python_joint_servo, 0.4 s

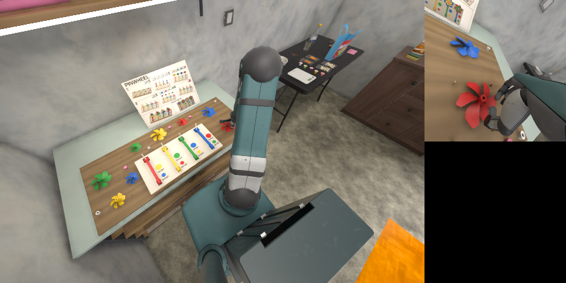R joints 36 33 127 -17 0, 462 -272 32, 0 0 -100, 81 -59 0, 9, tips 18 30 107, 18 64 108, 6 43 74. Torso joints 613. Base. Camera 1 138 752, 48 -27 -84, -49 -87 0
arm.servo_j([0.627, 0.574, 2.220, -0.297, -0.001])
arm.gripper.move(0.009)
arm.move_thumb(0.018, 0.030, 0.107)
arm.move_index(0.018, 0.064, 0.108)
arm.move_middle(0.006, 0.043, 0.074)
torso.move(0.613)
base.move(0.000, 0.000, 0.000)

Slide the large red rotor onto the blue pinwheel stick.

arm.servo_j([0.596, 0.579, 2.207, -0.290, -0.002])
